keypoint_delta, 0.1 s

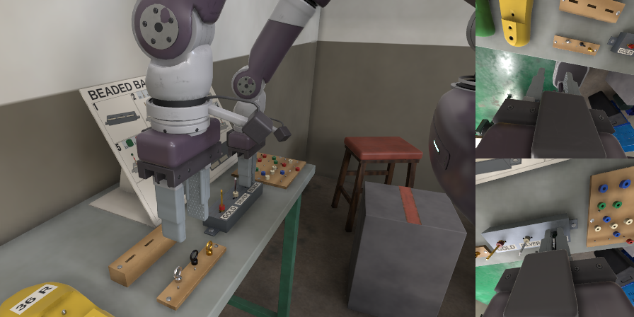R 24 344 666, 0 100 0, 46 0 89, 11. L -63 230 337, -1 100 0, 46 0 89, 40. Base. Camera 389, 0 40 92, 100 -1 0

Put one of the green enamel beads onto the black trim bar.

R500500500495500491504500508 L500500500 B500500500
